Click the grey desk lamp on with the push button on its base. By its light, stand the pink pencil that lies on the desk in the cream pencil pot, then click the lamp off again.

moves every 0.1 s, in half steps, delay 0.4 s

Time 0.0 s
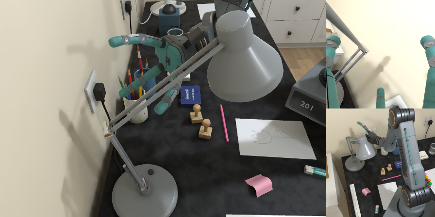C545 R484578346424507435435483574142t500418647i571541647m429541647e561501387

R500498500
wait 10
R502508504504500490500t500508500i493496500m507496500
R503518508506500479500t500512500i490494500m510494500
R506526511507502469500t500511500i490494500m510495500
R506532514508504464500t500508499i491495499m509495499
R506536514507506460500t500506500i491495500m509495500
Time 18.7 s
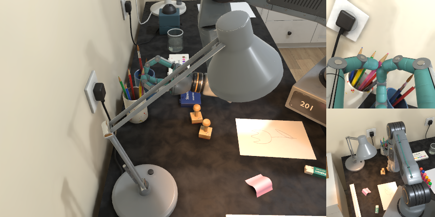C545 R480617402401488512513493599005t500487632i509506631m495505632e532546396

hold
hold
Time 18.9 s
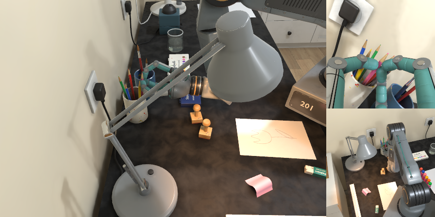C545 R480621402401491512513493599005t500487632i509506631m495505632e532548396

hold
Rt500502499i500499499m500498498
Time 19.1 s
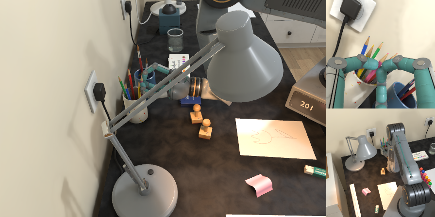C545 R479622402401493512513494599005t500487632i509506631m495505632e532549396

Rt500499500i503501501m495501500
Rt500497501i505502502m492503501
Rm492503501
hold
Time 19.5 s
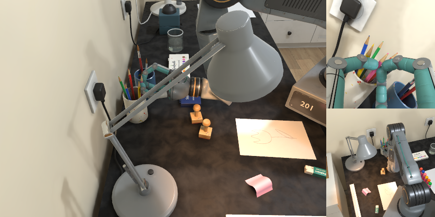C545 R479622402401493512513494599005t500487632i509506631m495505632e532549396

hold
Ri501500500
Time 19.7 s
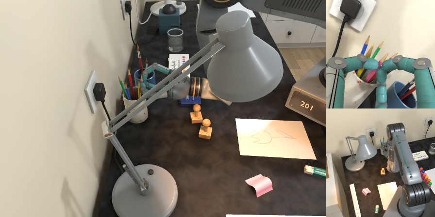C545 R479622402401493512513494599006t500487632i509506631m494505631e532548396

hold
hold
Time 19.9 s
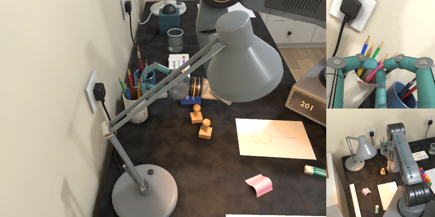C545 R479622402401493512513494599013t500485633i512507632m488507632e532548396

hold
hold
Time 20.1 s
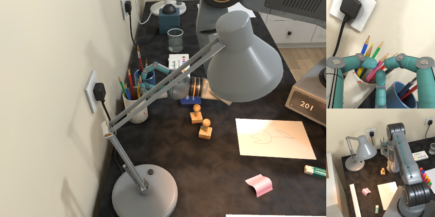C545 R479622402401493512513494599016t500484633i513508633m486508632e532548396

R518494498
R537490496
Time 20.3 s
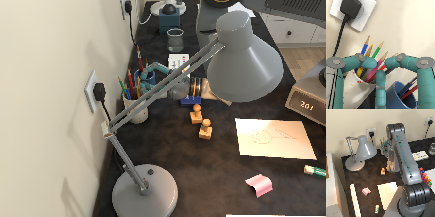C545 R479622402401493512513494599016t500484633i514508633m486508633e532548396

R565484486502498491500
R580486473506494481500
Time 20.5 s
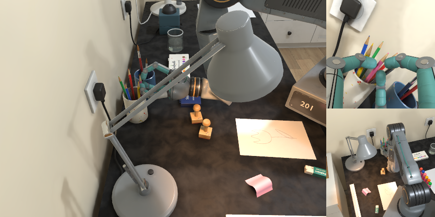C545 R479622402401493512513494599016t500484633i514508633m486508633e532548396

R575506457511488467500
R553530445515482454500
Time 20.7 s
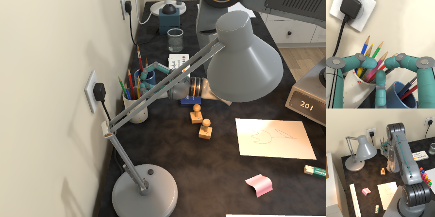C545 R480622402401493512513493599016t500484633i514508633m486508633e532548396

R533548438518474446500
R520554431518468443500
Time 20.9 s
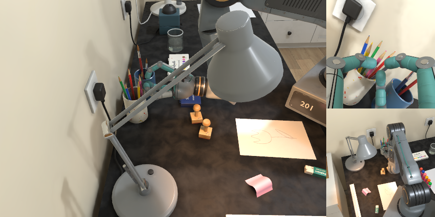C545 R484621402401495512512493599016t500484633i514508633m486508633e532547396

R513548430518466443500
R506538429518462446500
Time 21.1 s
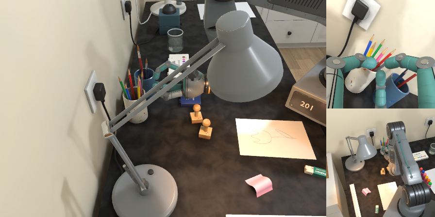C545 R491621398400502509509490599016t500484633i514508633m486508633e533544395

R501528425521454451500
R494520418521442457500
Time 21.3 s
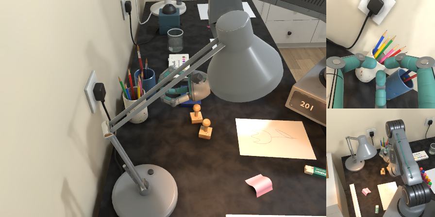C545 R494625394401516504502485599016t500484633i514508633m486508633e534539393

R489520408524428468500
R483520400526416478500
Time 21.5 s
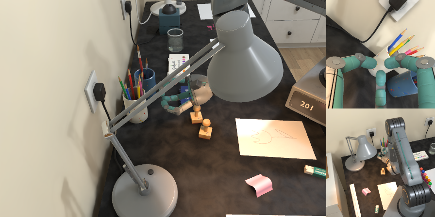C545 R495630388405531496490481598016t500484633i514508633m486508633e536534391

R479524393526408486500
R471526389528404493500
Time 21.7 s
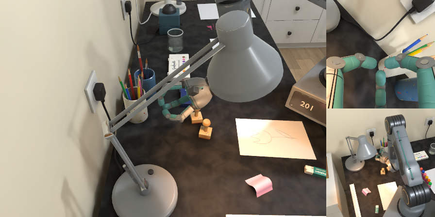C545 R495633382411545488476478595016t500484633i514508633m486508633e540527390

R466534392528410499500
R462542400526422502500
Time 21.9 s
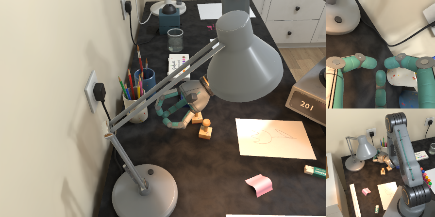C545 R494635374420555475457476587016t500484633i514508633m486508633e542522389

R464544418519446504500
R469538439510468504500
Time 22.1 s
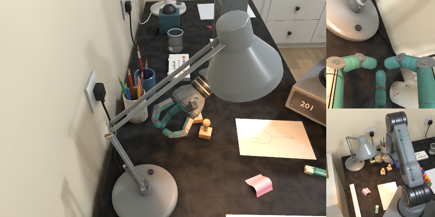C545 R493637364431560460435472571016t500484633i514508633m486508633e543521389

R480524463
hold
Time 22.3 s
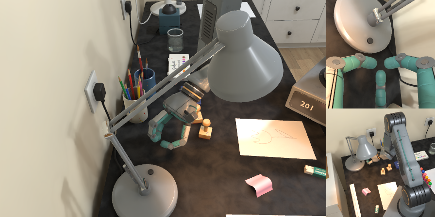C545 R491640355443564449419468549016t500484633i514508633m486508633e542522387

hold
hold
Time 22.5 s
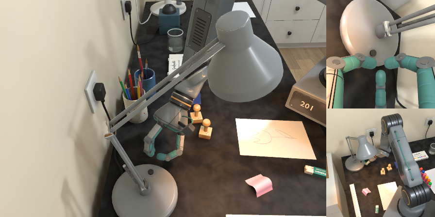C545 R488644347453568443412465531016t500484633i514508633m486508633e540526383

hold
R500502497t500505500i495498500m504497500
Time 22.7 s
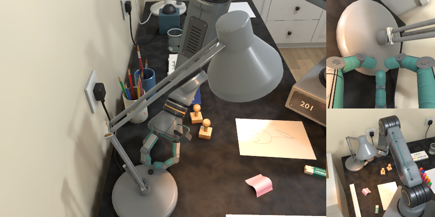C545 R486647343456568442410463525016t500484633i514508633m486508633e539529381

R498504496
R497508494t500505500i495498500m504497500
